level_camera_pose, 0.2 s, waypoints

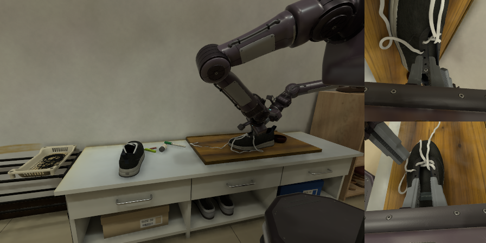R 449 263 963, -72 65 -26, -34 0 94, 18. L 393 279 891, 26 66 71, -32 -64 70, 10. Base. Camera 808, 1 25 97, 100 -2 0
R612566491428565474466500594018 L598570473526566571468436570010 B500500500

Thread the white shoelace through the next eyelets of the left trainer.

R612567491428565474466500594040 L597568477538575554513438577010
